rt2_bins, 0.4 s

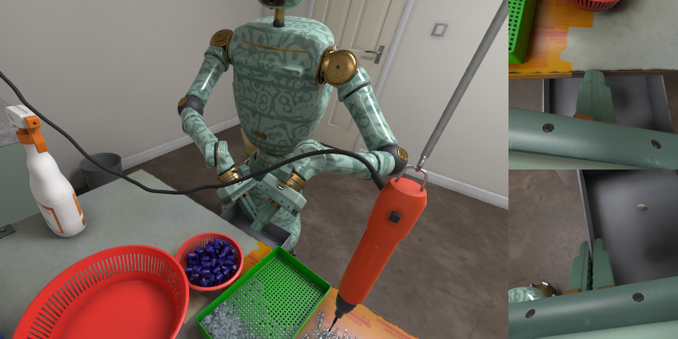R 493 210 687, 0 71 -70, 100 0 0, 3. L 582 273 757, 69 -17 -70, -24 -97 0, 0. Camera 953 473 1177, -72 -44 -53, -57 81 10

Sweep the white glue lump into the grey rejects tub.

0 104 104 131 128 128 128 255 127 158 167 128 128 128 162
